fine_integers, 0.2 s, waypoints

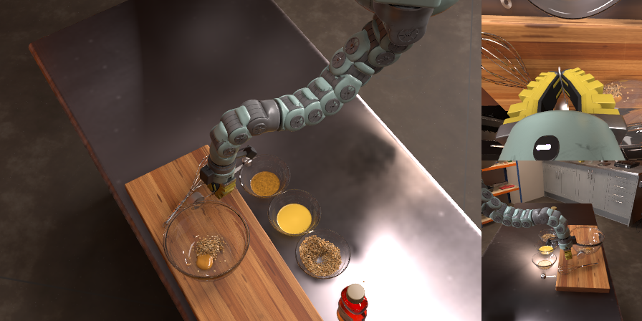R 519 -390 86, 15 -13 -98, 62 78 -1, 0. Camera 1414 -54 1635, -53 -16 -83, -20 98 -6
51854,-38959,8608,9703,27873,-1075,21

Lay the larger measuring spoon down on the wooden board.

52484,-38626,6408,9800,27720,-1027,38
